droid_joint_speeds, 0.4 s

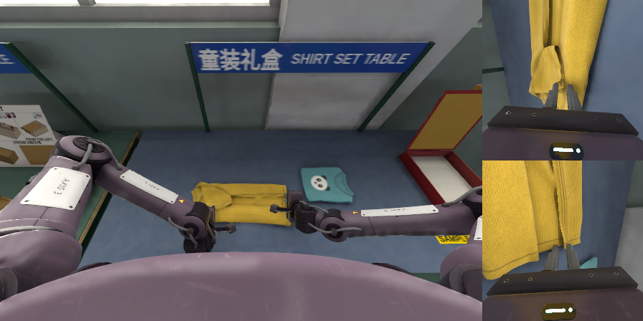R joints 62 60 -126 121 18 -57 2, 401 -200 29, 64 0 -77, 77 0 64, 14. L joints 74 28 -132 124 -50 -78 86, 335 117 39, 64 1 -76, -76 0 -64, 16. Torso joints 814. Base. Head 0 54. Camera 127 -1 695, 58 0 -81, 0 -100 0

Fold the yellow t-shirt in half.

[-0.16, 0.25, 0.43, 0.18, -0.74, 0.02, 0.33, 0.87, -0.32, 0.35, 0.51, 0.18, -0.39, 0.09, -0.13, 0.85, -0.001, 0.000, 0.000, 0.000, 0.00, 0.00]
